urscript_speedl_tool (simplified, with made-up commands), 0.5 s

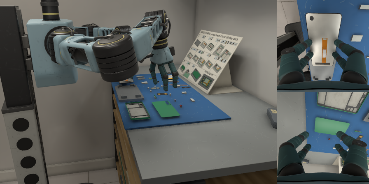R 93 262 840, 16 98 7, -37 0 93, 65, tips 19 -41 131, 19 41 131, -19 40 131, -19 -40 131. L -77 338 1214, 0 100 0, 98 0 20, 51, tips 19 34 131, 19 -33 131, -19 -33 131, -19 34 131. Base. Camera 401, 0 33 94, 100 1 0

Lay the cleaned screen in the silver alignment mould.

right: speedl(in_tool([0.000, -0.002, 0.000, 0.00, 0.00, 0.00]), a=5)
right: rq_move(107)
right: set_thumb([0.000, 0.000, 0.000])
right: set_index([0.000, 0.000, 0.000])
right: set_middle([0.000, 0.000, 0.000])
right: set_ring([0.000, 0.000, 0.000])
left: speedl(in_tool([-0.193, -0.002, 0.002, 0.00, 0.00, 0.00]), a=5)
left: rq_move(173)
left: set_thumb([0.000, 0.000, 0.000])
left: set_index([0.000, 0.000, 0.000])
left: set_middle([0.000, 0.000, 0.000])
left: set_ring([0.000, 0.000, 0.000])
set_base([0.000, 0.000, 0.000])
